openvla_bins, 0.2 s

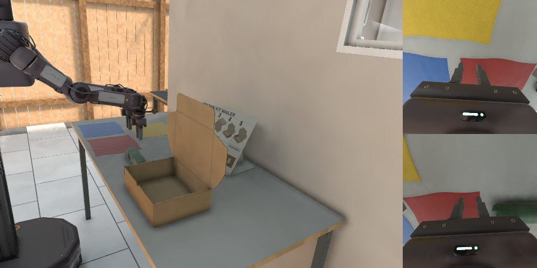R -352 16 1624, -6 94 34, 51 32 -79, 30. L -448 -45 1774, -6 94 34, 51 32 -80, 30. Base. Camera 1461, 6 -94 -34

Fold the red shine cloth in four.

127 141 133 128 128 128 69 127 141 133 128 128 128 69 128 128 128
